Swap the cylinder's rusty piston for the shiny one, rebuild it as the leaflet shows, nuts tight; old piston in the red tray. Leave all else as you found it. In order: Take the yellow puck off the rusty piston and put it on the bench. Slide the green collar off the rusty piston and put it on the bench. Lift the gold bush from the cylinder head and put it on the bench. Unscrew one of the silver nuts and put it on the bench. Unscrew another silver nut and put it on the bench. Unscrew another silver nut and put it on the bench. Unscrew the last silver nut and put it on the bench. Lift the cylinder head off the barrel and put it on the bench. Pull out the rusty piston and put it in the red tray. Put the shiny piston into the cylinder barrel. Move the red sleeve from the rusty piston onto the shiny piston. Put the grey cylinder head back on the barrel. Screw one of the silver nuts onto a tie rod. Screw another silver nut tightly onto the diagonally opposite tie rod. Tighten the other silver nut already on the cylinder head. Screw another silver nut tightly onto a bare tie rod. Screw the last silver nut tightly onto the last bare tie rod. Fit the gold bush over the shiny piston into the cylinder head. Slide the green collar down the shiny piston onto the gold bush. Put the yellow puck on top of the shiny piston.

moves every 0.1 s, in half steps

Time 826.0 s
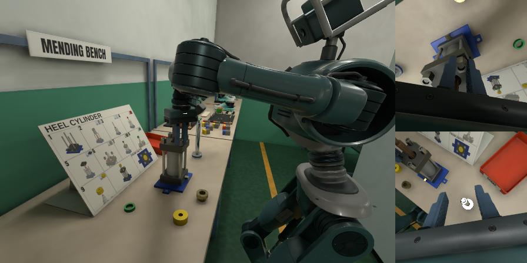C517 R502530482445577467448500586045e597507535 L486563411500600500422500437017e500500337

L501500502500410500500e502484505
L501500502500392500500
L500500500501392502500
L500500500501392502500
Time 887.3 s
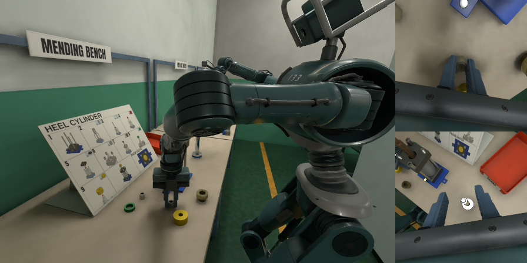C517 R502530482445577467448500586045e597507535 L482607382500600500599500515017e502512322

hold
hold
L500500500500500500510
hold
hold
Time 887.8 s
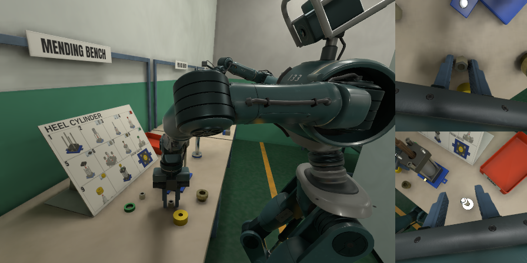C517 R502530482445577467448500586045e597507535 L482607382500600500599500515027e502512322

hold
hold
L500492500
L499480498
L499460498500508500500
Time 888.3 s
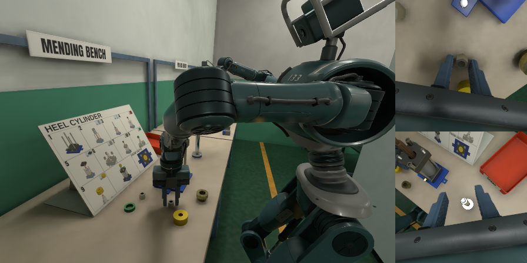C517 R502530482445577467448500586045e597507535 L482604382500600500599500515027e502511321

L500446500500520500500
L499440503500528500500
L499442503499534498500
L498444505499536498500
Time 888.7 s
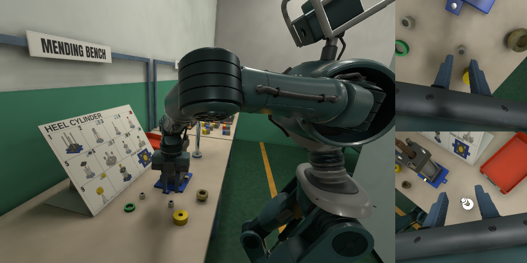C517 R502530482445577467448500586045e597507535 L482592382500600500600500496027e504505318

L497446508500538500500
L498448510500538500500
L497450512500536500505
L495452513500536500500
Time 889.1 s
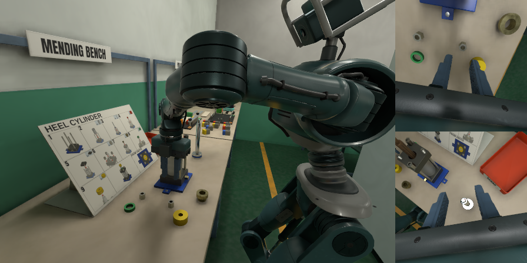C517 R502530482445577467448500586045e597507535 L481580385500600500594501465032e504500318

L494454516499538498500e500476511
L494456516499538498500
L493458518500536500500
L492460521500536500500
